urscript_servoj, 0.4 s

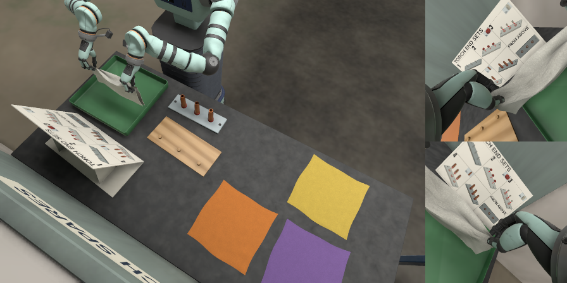R joints 72 45 -48 103 85 -112 100, 555 -126 202, 0 1 -100, 100 -3 0, 0, tips 14 34 103, 20 47 104, 4 46 105. L joints 66 30 -34 97 78 -124 93, 564 81 201, 0 0 -100, -100 4 0, 0, tips 13 -35 103, 18 -45 105, 3 -45 104. Torso joints 278. Base. Camera 967 658 1028, -38 -19 -91, -48 88 2
servoj([1.2608, 0.7939, -0.8313, 1.7929, 1.4788, -1.9616, 1.7410]) # right
rq_move(255) # right
set_thumb([0.014, 0.034, 0.103]) # right
set_index([0.020, 0.047, 0.104]) # right
set_middle([0.004, 0.046, 0.105]) # right
servoj([1.1554, 0.5194, -0.5946, 1.6951, 1.3616, -2.1579, 1.6204]) # left
rq_move(255) # left
set_thumb([0.013, -0.035, 0.103]) # left
set_index([0.018, -0.045, 0.105]) # left
set_middle([0.003, -0.045, 0.104]) # left
set_torso([0.278])
set_base([0.000, 0.000, 0.0000])

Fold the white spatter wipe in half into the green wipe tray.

servoj([1.2640, 0.7896, -0.8339, 1.7899, 1.4788, -1.9645, 1.7437]) # right
set_thumb([0.016, 0.055, 0.093]) # right
set_index([0.017, 0.033, 0.098]) # right
set_middle([0.004, 0.038, 0.100]) # right
servoj([1.1525, 0.5225, -0.5919, 1.6964, 1.3614, -2.1547, 1.6165]) # left
set_thumb([0.016, -0.059, 0.091]) # left
set_index([0.016, -0.027, 0.097]) # left
set_middle([0.003, -0.039, 0.101]) # left
set_base([-0.005, -0.036, -0.0003])
